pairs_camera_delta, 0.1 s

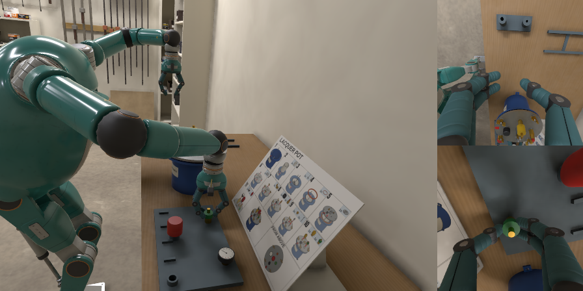R -30 209 862, -8 93 36, -100 -7 -5, 19, tips 0 -19 144, 12 18 146, -12 18 146. L -223 -251 1286, -9 93 37, 96 -2 27, 33, tips 0 26 146, 12 -24 147, -12 -25 147. Base. Camera 561, 9 -93 -37

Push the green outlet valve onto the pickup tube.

R: position x=+0 y=+0 z=+0 grip=-15 thumb thumb_x=+0 thumb_y=+32 thumb_z=-18 index index_x=+0 index_y=-26 index_z=-12 middle middle_x=+0 middle_y=-26 middle_z=-12 | L: position x=+0 y=+0 z=+0 grip=-1 thumb thumb_x=+0 thumb_y=+0 thumb_z=+0 index index_x=+0 index_y=+0 index_z=+0 middle middle_x=+0 middle_y=+0 middle_z=+0
